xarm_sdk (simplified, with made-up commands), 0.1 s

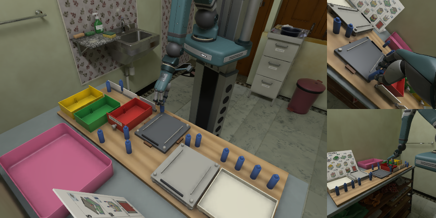R 449 163 943, 0 0 -100, 94 35 0, 12, tips 15 33 124, 24 58 125, 5 61 125. Base. Camera 878 754 1486, -46 -63 -63, -81 58 2
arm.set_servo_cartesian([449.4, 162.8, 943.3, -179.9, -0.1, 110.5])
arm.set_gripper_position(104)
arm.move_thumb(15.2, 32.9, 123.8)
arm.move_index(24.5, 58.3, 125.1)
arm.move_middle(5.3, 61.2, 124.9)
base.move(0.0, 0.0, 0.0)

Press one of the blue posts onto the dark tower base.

arm.set_servo_cartesian([449.3, 162.9, 933.0, -180.0, -0.1, 110.6])
arm.set_gripper_position(2)
arm.move_thumb(18.2, 62.5, 110.9)
arm.move_index(20.7, 43.9, 118.6)
arm.move_middle(5.2, 46.5, 118.0)
